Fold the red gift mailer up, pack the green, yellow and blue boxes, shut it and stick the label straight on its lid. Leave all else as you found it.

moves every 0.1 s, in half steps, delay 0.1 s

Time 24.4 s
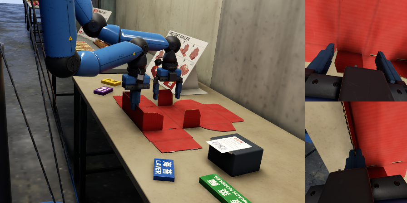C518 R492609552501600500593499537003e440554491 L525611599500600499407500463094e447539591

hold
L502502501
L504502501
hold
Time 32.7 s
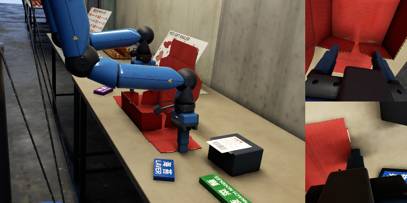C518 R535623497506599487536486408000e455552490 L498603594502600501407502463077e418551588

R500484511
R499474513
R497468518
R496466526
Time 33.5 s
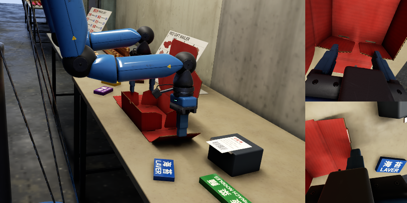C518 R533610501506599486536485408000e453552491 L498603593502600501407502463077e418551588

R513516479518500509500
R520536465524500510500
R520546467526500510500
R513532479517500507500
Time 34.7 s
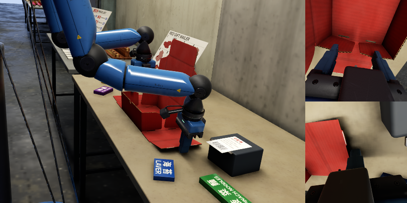C518 R535622496492598520536522409000e462550486 L498603594502600501407502463077e418551588

R500468522533504498540
R498466532535508492540
R493468545536510490540
R491472550531514486540
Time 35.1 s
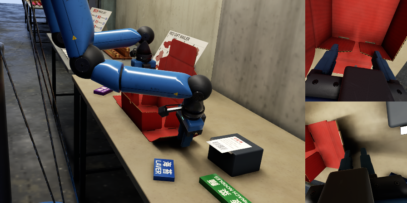C518 R535614500497590544533543416029e460551484 L498603593501600501407502463077e418551588

R494472547528516483530
R496480543528516483500
R495490545529514486500
R494494547530514490500
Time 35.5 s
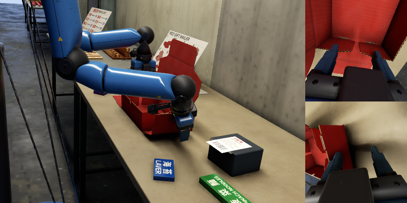C518 R533608510513577562530557423066e449553485 L498603593502600501407502463077e418551588

R491498550528514494500
R489502549525512497500
R487504549522508500486
R487502549513504501500
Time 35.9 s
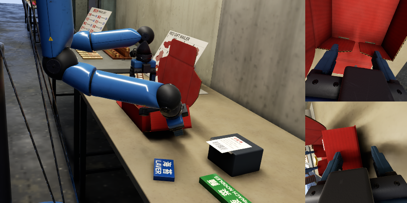C518 R530607519523562575526571434066e440554486 L498603594502600501407502463077e418551588

R487496549
R488486547492498499500
R487482544484498496500
R486482546478500491500
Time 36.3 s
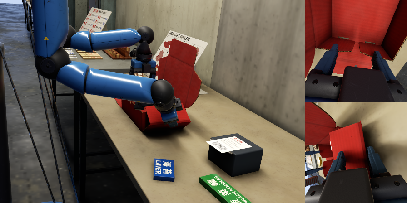C518 R526605529524562575526570434052e435554486 L498603594502600501407502463077e418551588

R485486548468500488500
R487494549460500486500
R488502547456500485500 L496532505499500504492
R492510531457500483500
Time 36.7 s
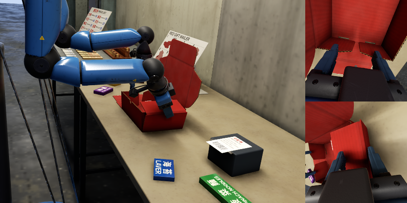C518 R522602539531577556532548418052e428554484 L498603594502600501407502463077e418551588

R500518515459498484494 L494534504
R505530504459498484500
R506540500463500485489 L497530503
R505544498469500490500
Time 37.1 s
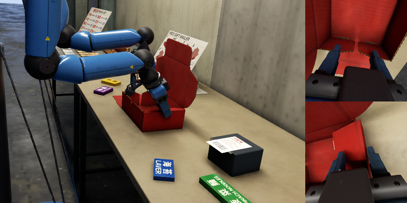C518 R521606541542586531536515408052e429554482 L498604594502600500407502463067e418551588

R505546498477500493500
R505542498486500497500
R505534498494500498480
R508522490494500498500
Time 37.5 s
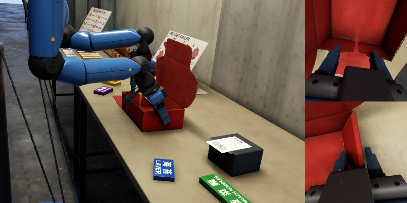C518 R522615541546587519537500407035e432554483 L498604594502600501407502463067e418551588

R508512484490500498490
R508512484490502498490
R510514485492502499490 L497530503
R511512483487502499490
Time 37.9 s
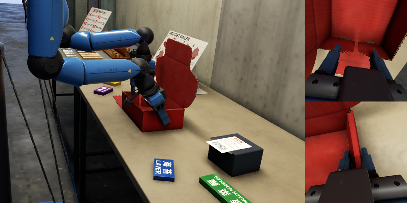C518 R522615540547586518537499407024e431554483 L498604594502600500407502463067e418551588

R513510479482502497490
R510518480
R508530486488502497500
R508538486
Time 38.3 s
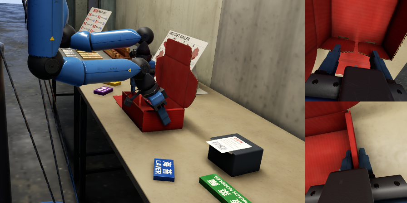C518 R523615539549586515537495407017e431554483 L498604594502600500407502463067e418551588

R508544486491502501496
R510544487
R509540488
R507538488
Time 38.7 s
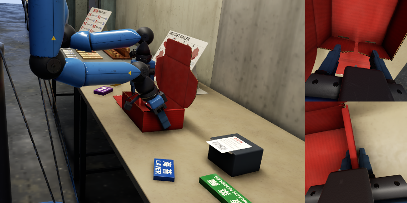C518 R523619538549586512536493407017e432554484 L498604594502600501407502463067e418551588

hold
hold
R509536488
R508528490 L498518499
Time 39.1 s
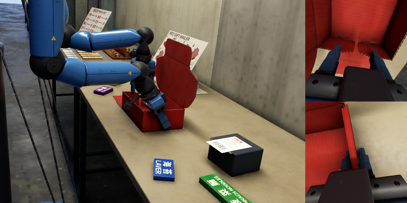C518 R523619538548587512536493407017e433554484 L498604594502600500407502463066e419551588

R507514492 L498500499
R507508492 L498482499
L503466499
R502506494 L496470509502488501460
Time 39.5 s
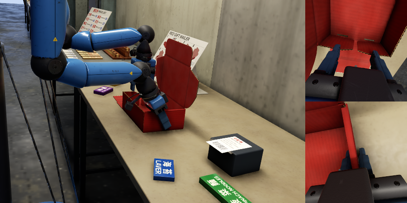C518 R524619537548587512537493407016e432554483 L498601594500600500407500463069e418552588

L488492530504468501460
L484510547504452500460
L480518557506442500500
L477518560506438500460
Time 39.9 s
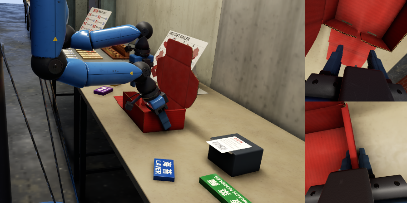C518 R524619537548587511536493407016e433554484 L495600602500600503421501439049e417552589

L477518560507438498460
L477516560507438498471
L477516558507438498500
L477516558507438498500
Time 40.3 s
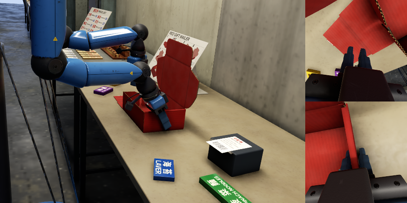C518 R524619537547587511536492407016e432554484 L489604615498600507459505409008e414552591

L475516557508438497500
L477516558508438497500
L477516558508438497500
L479514552506444496500
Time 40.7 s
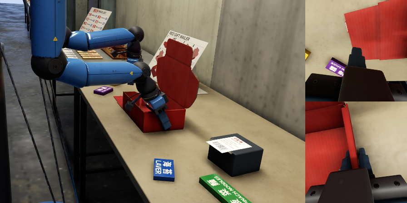C518 R524619537547587511536492407016e432554484 L484607628496599510506511401000e412552592

L483512543506454496500
L488506530505470498500
L495502513503488499500
hold
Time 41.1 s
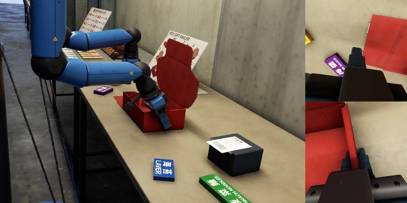C518 R524619537547587511536492407016e432554484 L480609636495599512536513408000e412552594

hold
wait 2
L499500497
hold
hold
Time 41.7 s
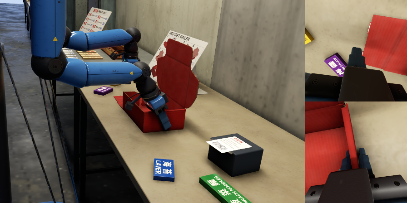C518 R524619537547587511536492407016e432554484 L480609636495599513536514408000e411552594

hold
L504514500500498500500
L504530500
L505542498
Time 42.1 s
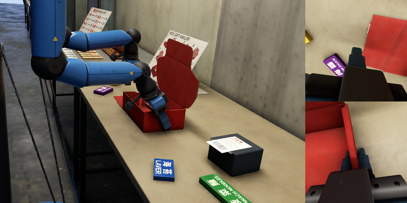C518 R524619537547587511536492407016e432554484 L481611636495599513536514408000e411552594

L503546497
L501542496
L501534496
L501522496
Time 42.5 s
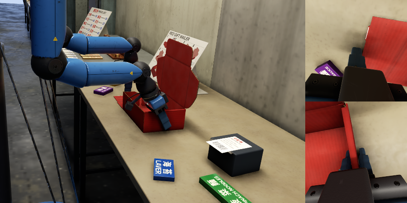C518 R523619537547587511536492407016e432554484 L481621635495599513536514408000e412552594

L501512496
L504504491
L507502483
L505502487
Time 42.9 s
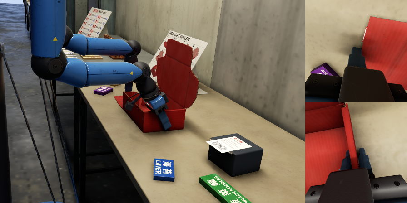C518 R523619537547587511536492407016e433554484 L482623634495599513537514408000e413552594

L504500491
L503492493
L504482491498500499500
L504472489
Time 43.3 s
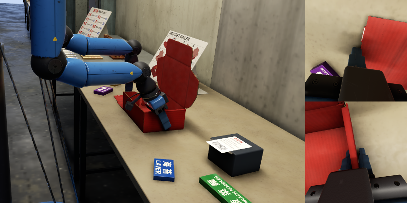C518 R524619537547587512536493407016e432554484 L482621633495599514537515408000e413552594

L507466483
L509464478
L511464472
L512468468
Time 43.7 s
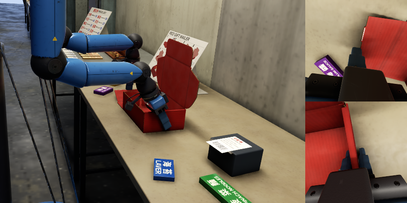C518 R524619537547587512537493407016e432554484 L483614631495599514537515408000e412552593

L512476470
L502494494488500497500
L490514524481500495500
L485534539476500490500
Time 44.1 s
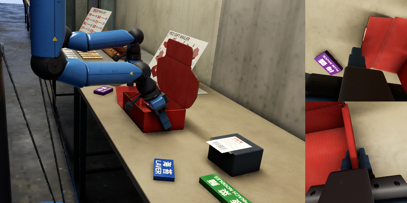C518 R524619537547587512536493407016e432554484 L484610629496599510537511408000e412552593

L485544537474500490500
L490530524483500493500
hold
hold
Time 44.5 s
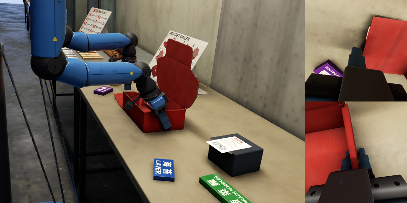C518 R523619537547587512537493407016e432554483 L481617636501600495537495407000e412552596

L501500498500500500500
L502504501498500499500
L504520501489500496500
L505534498478502491500
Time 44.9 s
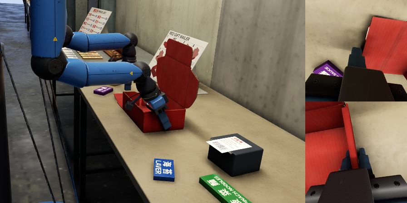C518 R523619537547587512537493407016e432554484 L481617635502600494537493407000e412552596

L507526492474502490500
L507508488475500488540
L508484486477496482540
L511466483477494476540
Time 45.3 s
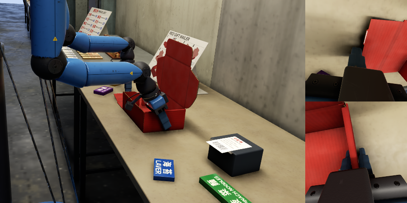C518 R523619537547587512537493407016e432554484 L483621633511596475535472410000e414551600

L517460474479492470540
L522464461483490467540
L523472458486488469540
L523472464491486468530
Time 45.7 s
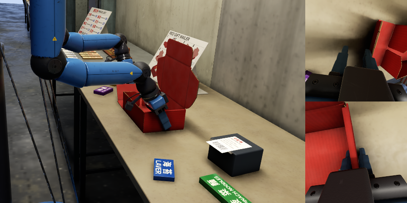C518 R523619537547587512537493407016e432554484 L486612628534587464532453418043e408553597

L521478468491484468500
L522486466486484469500
L524492462486486471500
L523496458486486475500
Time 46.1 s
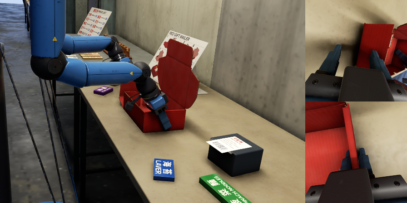C518 R524619537547587512536493407016e432554484 L490608620557573462529439426065e400554590

L522500455484488481500
L521502457482492484486
L519500456488496491500
L518494455
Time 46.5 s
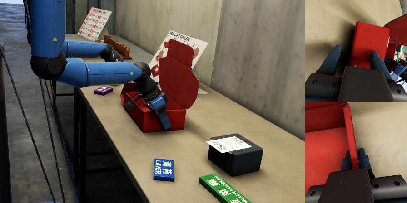C518 R523619537547587512536493407016e432554484 L495608611570559459525427436065e395554585

L517486457507502503500
L516480459517502507500
L517480457523500511500
L517484457531500514500
